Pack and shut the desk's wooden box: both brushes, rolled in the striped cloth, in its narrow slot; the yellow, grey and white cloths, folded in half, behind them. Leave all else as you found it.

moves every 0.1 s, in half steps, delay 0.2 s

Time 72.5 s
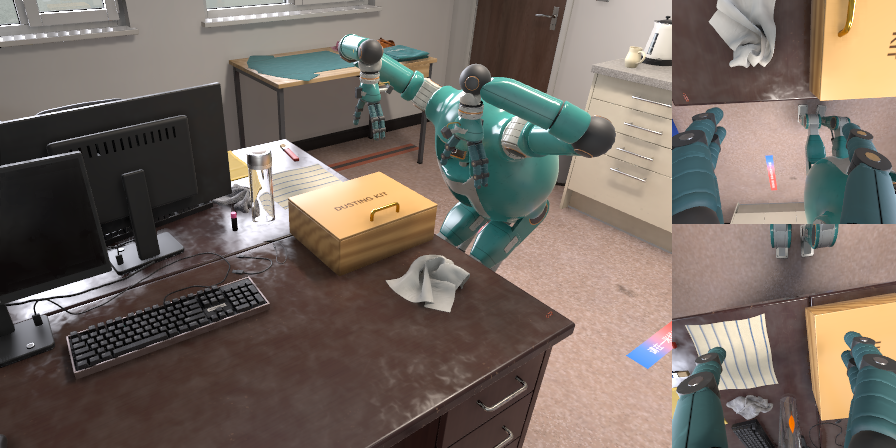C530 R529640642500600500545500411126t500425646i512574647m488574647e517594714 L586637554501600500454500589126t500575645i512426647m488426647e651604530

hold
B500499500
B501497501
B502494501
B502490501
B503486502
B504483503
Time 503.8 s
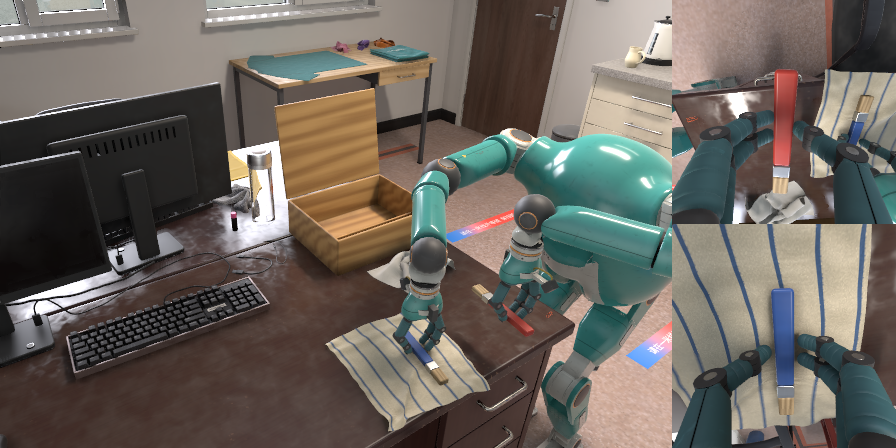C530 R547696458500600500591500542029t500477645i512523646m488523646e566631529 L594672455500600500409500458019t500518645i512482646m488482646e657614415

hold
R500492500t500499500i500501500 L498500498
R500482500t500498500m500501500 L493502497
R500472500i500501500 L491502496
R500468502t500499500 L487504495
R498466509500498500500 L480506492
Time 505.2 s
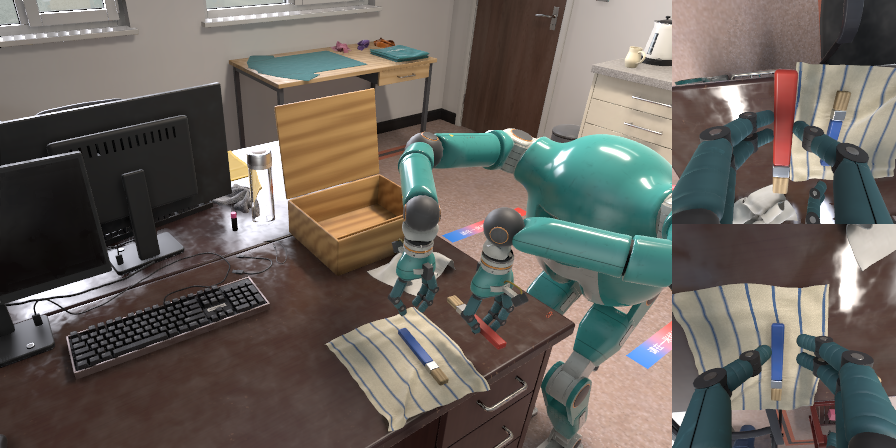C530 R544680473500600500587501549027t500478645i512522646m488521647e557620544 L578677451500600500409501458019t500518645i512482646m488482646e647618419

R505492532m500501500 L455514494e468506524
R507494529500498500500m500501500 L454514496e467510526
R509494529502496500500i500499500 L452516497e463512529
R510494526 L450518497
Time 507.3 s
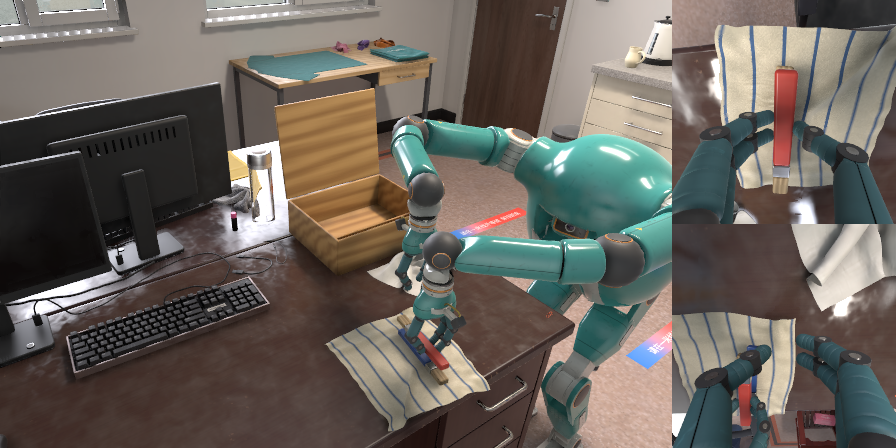C530 R549676489500600500583500555027t500477646i512521647m488521646e551616563 L552688448500600500409500458019t500518645i512482646m488482646e626627438

L502516500
L500514500
L500512500
L500510500
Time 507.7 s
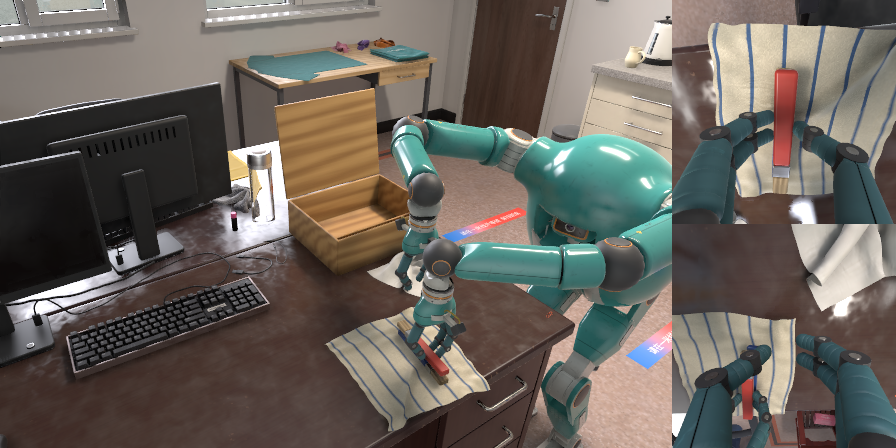C530 R549676489500600500583500555027t500477646i512521647m488521646e551616563 L552692447500600500409500458019t500518645i512482646m488482646e626629437

L500508500
hold
hold
hold
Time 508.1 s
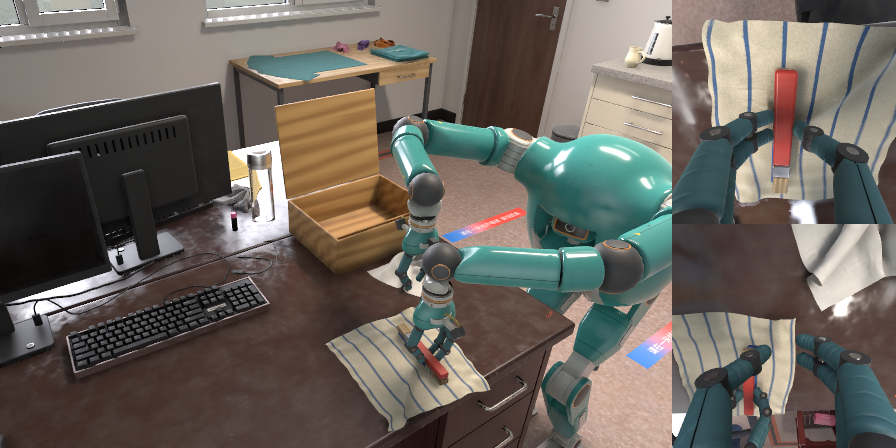C530 R549676489500600500583500555027t500477646i512521647m488521646e551616563 L552694447500600500409500458019t500518645i512482646m488482646e626630437

Lt500494498i500505498m500505498
Lt500501500i500501500m500501500
Lt500501500i500498500m500498500
Lt500502500i500497500m500497500
Lt500503500i500496500m500496500
hold
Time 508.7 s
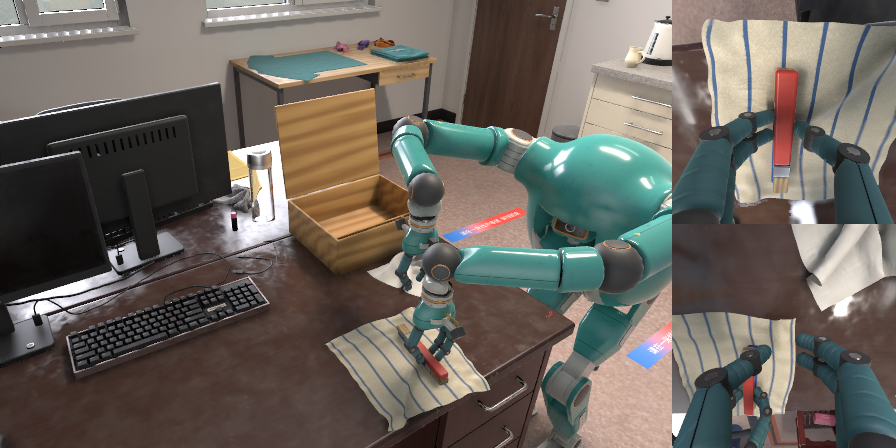C530 R549676489500600500583500555027t500477646i512521647m488521646e551616563 L552694447500600500409500458022t500520646i512481647m488481647e626630437

Li500499500
Lt500501500
Lt500501500
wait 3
L500492500t500501500i500499500
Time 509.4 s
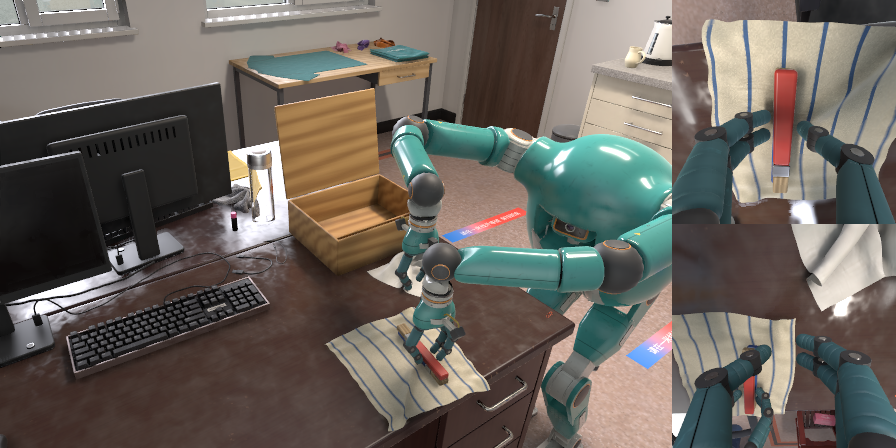C530 R549676489500600500583500555027t500477646i512521647m488521646e551616563 L552694447500600500409500458029t500523646i512478647m488477647e626630437

R502502498t500501499m500499500 L500484500m500499500
R502504498 L500476500t500501500
R502506498 L500470500
R502508498 L504468499
R502508498 L513470495t500499500i500501500m500501500
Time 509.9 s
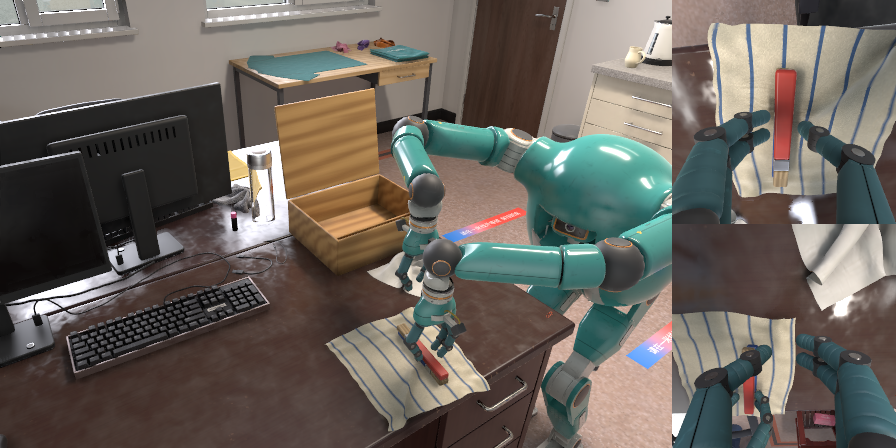C530 R549677488500600500583500555026t500478645i512521647m488521646e551616562 L552691447500600500409500458031t500524646i512477647m488477647e626629437

R502508498 L526474488
R502506498i500498499 L537476481
R502506498t500503499i500496498m500498499 L545480482t500495499i500503499m500504499
R500508500t500501501i500499500m500499501 L549486481t500499500i500501500m500501500
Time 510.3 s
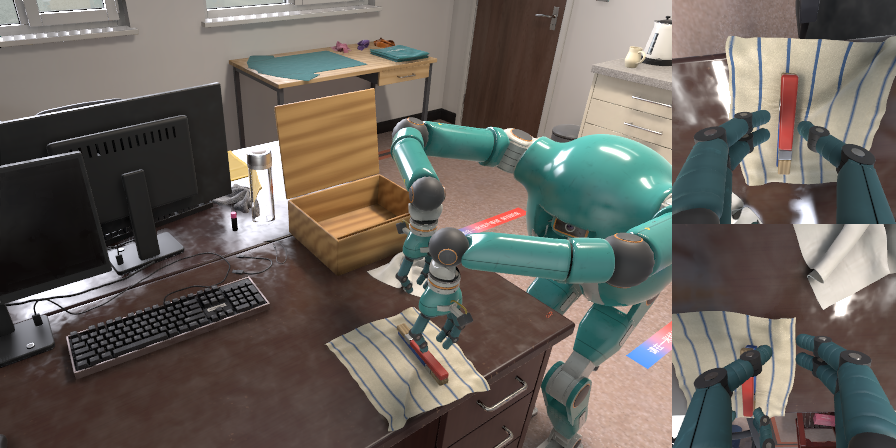C530 R549678488500600500583500555026t500478645i512521647m488520646e551617562 L555684446500600500409500458030t500524646i512477647m488477647e629625434

R500510500t500503500i500498500m500498500e501498496 L547494483t500496499i500503499m500503499
R502510498t500507498i500494499m500494499 L542500486500498500500t500499500i500502500m500501500
R502510498t500499500i500501500m500501500 L537504490500496500500t500496499m500503499
R502510498t500498501i500502501m500501501 L533504492t500492498i500505499m500506499
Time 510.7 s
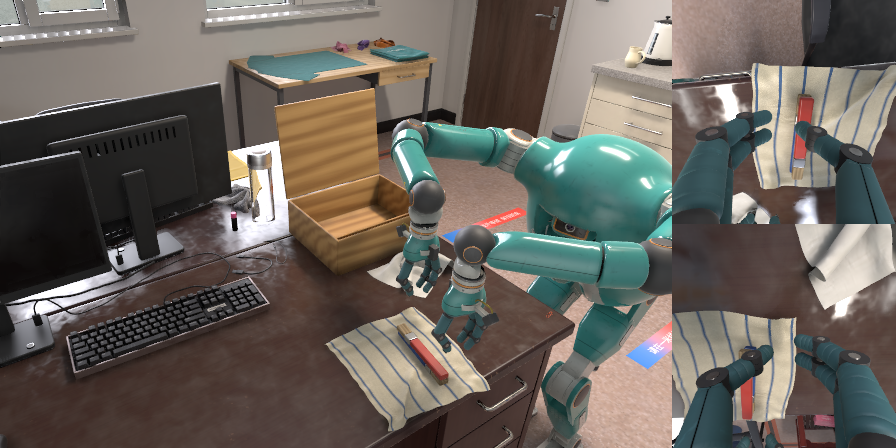C530 R550680488500600500583500555022t500480645i512519646m488519647e551617561 L565681442500600500409500458025t500521645i512479646m488479646e638622425

R502508498i500503501m500503501 L526506496500498498500t500501501i500500501m500500501
R502504498m500501500 L518504496m500499501
L508504498t500505501i500498501
L502502500502498500500
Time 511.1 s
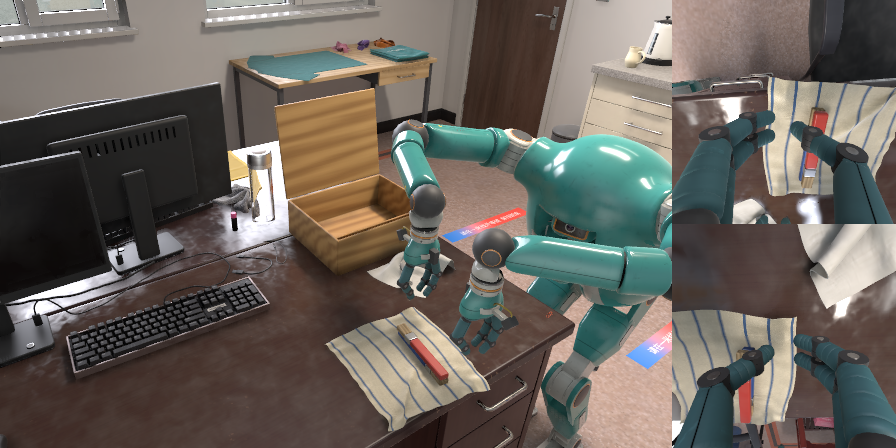C530 R550682487500600500583500555022t500480645i512519647m488519647e551618561 L573682440500600500410499456016t500516644i512482646m488483646e645622420

hold
L500500500500500500500
Rt500499500i500501500
R501500494
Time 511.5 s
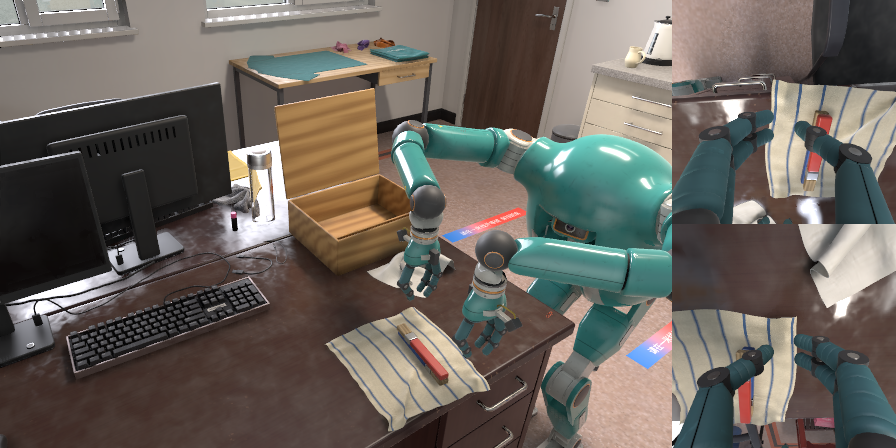C530 R550682487500600500583500555022t500480646i512519647m488519646e551618561 L574682440500600500411500455023t500521645i512481647m488481647e646622420

R501500487500502500500i500501500m500501500 L500500498
R501500479500504500500t500499500i500501500
R500500471500506500500t500498500i500502500m500502500 L502500498
R500502463500508500500m500502500
R499502459500508500500t500497500i500503500m500503500 L502500498
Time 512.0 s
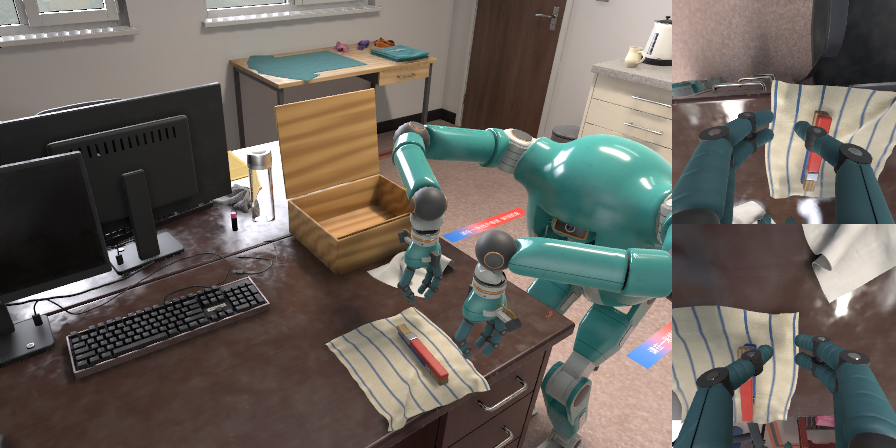C530 R550682484500600500584500554024t500479646i512520647m488520646e551619558 L574682440500600500411500455023t500521645i512481647m488481647e646622420

R499502459500508500500t500498500i500502500 L502500498
R499502461500508500500t500498500i500503500m500503500 L502500498
R499502461500508500500i500502500 L502500498
R499504459498508500500t500498500i500502500m500502500 L502500498
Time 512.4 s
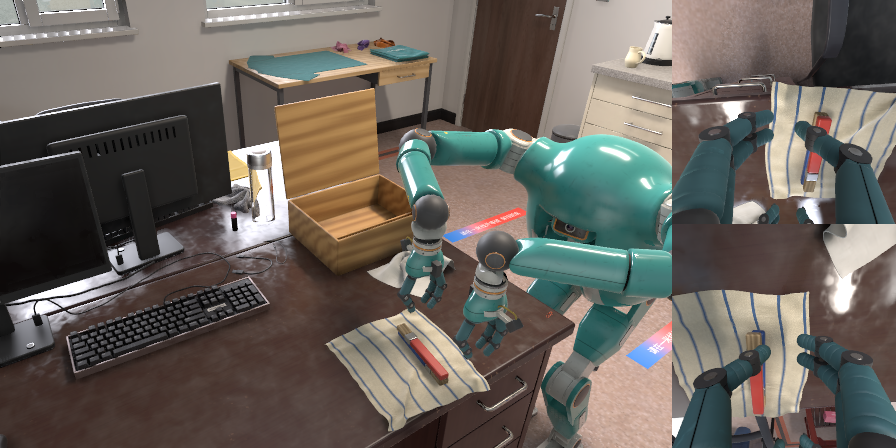C530 R550683476500600500587500549029t500476646i512523647m488522647e554620549 L574682440500600500411500455023t500521645i512481647m488481647e646622419

R499504459498508500500e522502462 L502500498
R497506462500506502500t500498500i500501500m500502500 L502500498
R497508458500504502500i500501500m500501500 L502500498
R496514456i500501500m500501500
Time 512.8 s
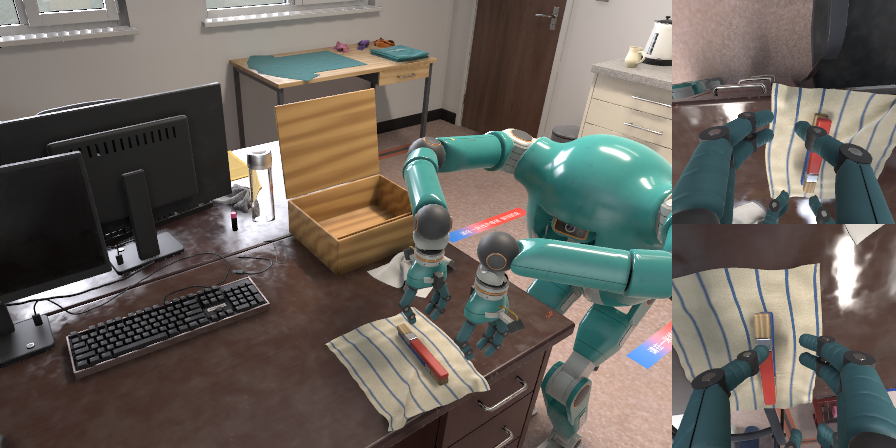C530 R550684467501600500590499544033t500474646i512525647m488525647e559622540 L574682439500600500411500455023t500521645i512481647m488481647e646622419

R495518458 L502500498
R496522464
R499526478
R500528490
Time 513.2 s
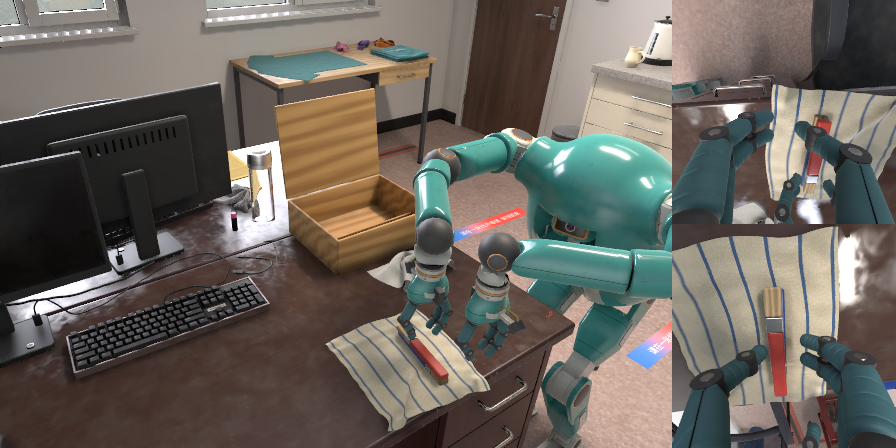C530 R549686458500600500591500542036t500473646i512526647m488526647e567626529 L575682439500600500411500455023t500521645i512481647m488481647e647622419

R499530496 L500500500
R500530498
R500526500
R500518500
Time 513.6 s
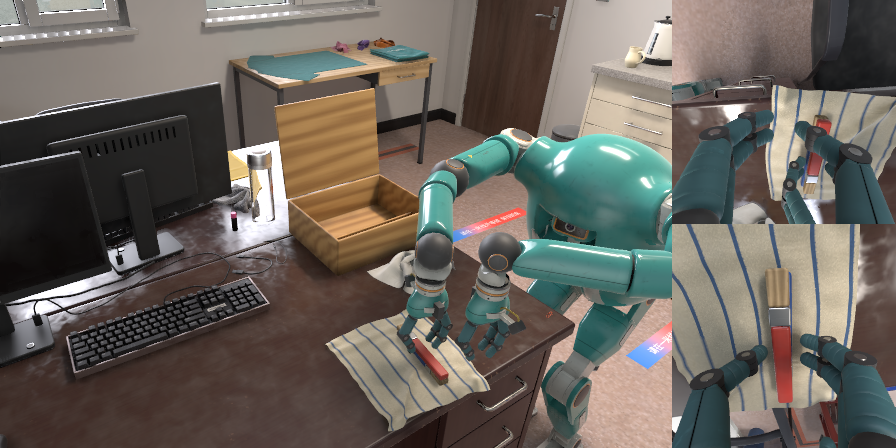C530 R549692454500600500591500542036t500473646i512526647m488526647e570630525 L575682438500600500411500455023t500521645i512481647m488481647e647622419

R500508500
hold
hold
Rt500505500i500495500m500496500
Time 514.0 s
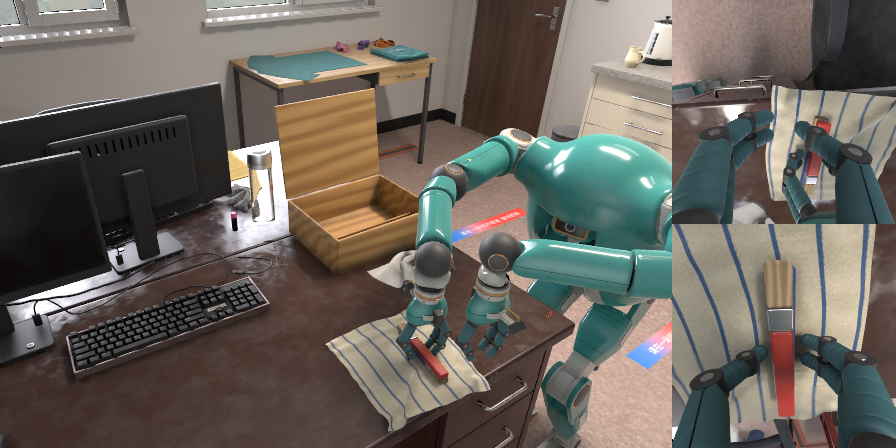C530 R549696454500600500591500542036t500473646i512526647m488526647e570633525 L575682438500600500411500455023t500521645i512481647m488481647e647622419

Rt500513500i500487500m500488500
Rt500513500m500488500
Rt500503500i500496500m500495500
Rt500504498i500496498m500498499
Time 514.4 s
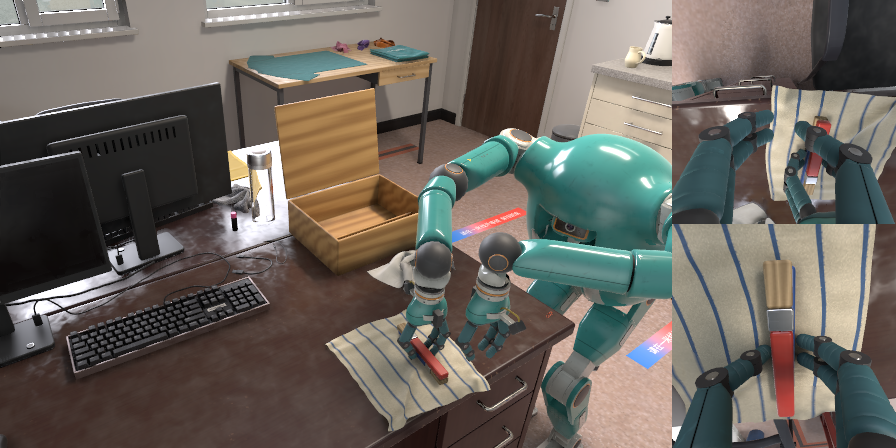C530 R549696454500600500591500542022t500481646i512519647m488520647e570633525 L575682438500600500411500455023t500521645i512481647m488481647e647622419

Rt500508495i500493496m500495497
Rt500512495i500492497m500493497
Ri500492497
Ri500491497m500492497
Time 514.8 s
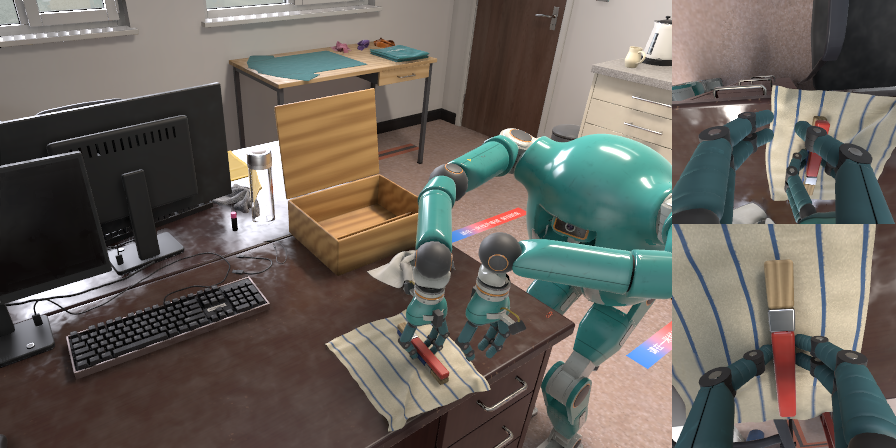C530 R549696454500600500591500542019t500482645i512518647m488518647e570632525 L575682438500600500411500455023t500521645i512481647m488481647e647622419

hold
hold
hold
R500498500
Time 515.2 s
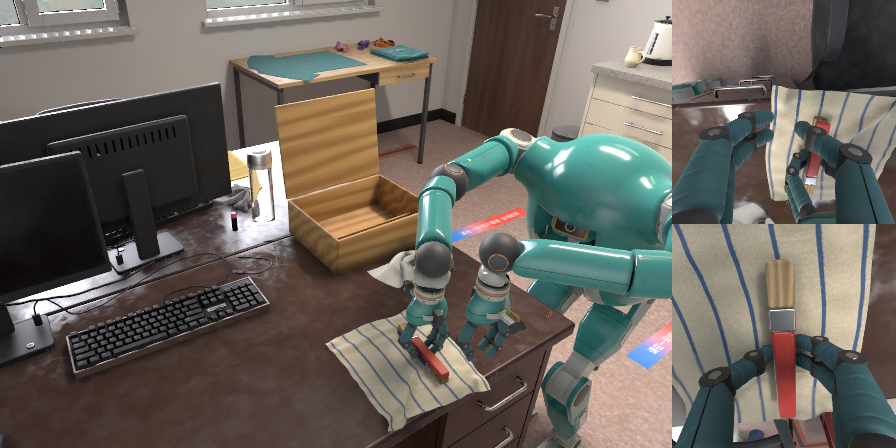C530 R549696454500600500591500542019t500482645i512518647m488518646e570633525 L575682438500600500411500455023t500521645i512481647m488481647e647622419

R500496500
R498492498
R496492499
R495496497
R493500495
